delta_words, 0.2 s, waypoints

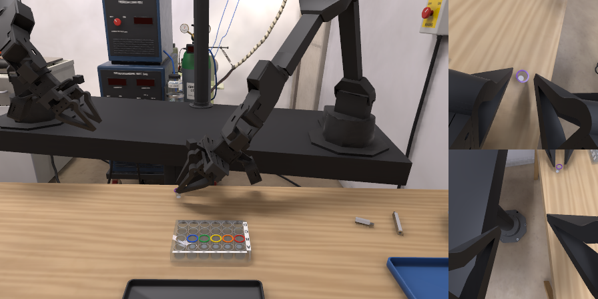R -290 241 683, 63 77 6, 17 -6 -98, 66. L -78 337 579, -67 74 -9, -13 0 99, 31. Camera 364, 1 40 92, 100 -3 0

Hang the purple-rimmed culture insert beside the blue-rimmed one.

R right 0 tipaway 0 L down 3 tipaway 0
